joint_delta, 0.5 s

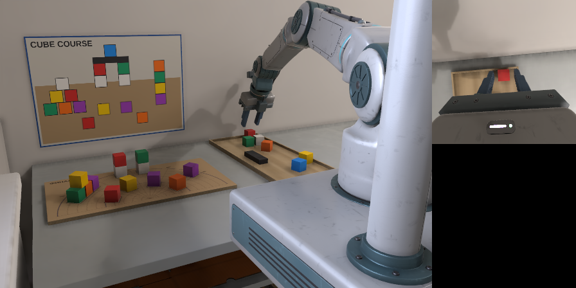R joints 22 72 13 46 -7 38 -16, 828 -210 65, 44 -1 -90, -1 -100 1, 44. Torso joints 536. Base. Camera -318 469 382, 87 -41 -29, -43 -90 -1

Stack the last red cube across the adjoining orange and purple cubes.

R497516495498500484505500 B500500500
